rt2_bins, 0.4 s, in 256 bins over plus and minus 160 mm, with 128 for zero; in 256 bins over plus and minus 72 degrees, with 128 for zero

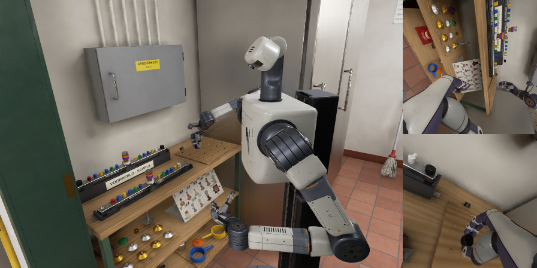R 300 -579 82, 0 -1 -100, 49 -87 0, 19, tips 15 28 124, 24 63 125, 6 63 125, -10 43 56, -22 42 51. L 215 -46 53, -29 -92 26, -64 38 66, 96, tips 15 12 123, 21 -106 124, 4 -106 125, -13 -107 122, -28 -104 102. Base. Camera 330 808 662, -4 -94 -34, -100 6 -4

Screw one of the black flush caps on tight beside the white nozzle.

0 157 178 127 128 128 157 243 128 128 128 128 128 128 128 128 128 128 128 128 128 128 128 128 128 128 128 128 128 0 128 128 128 128 128 128 128 128 128 128 128 128 128 128 128 128 128 128
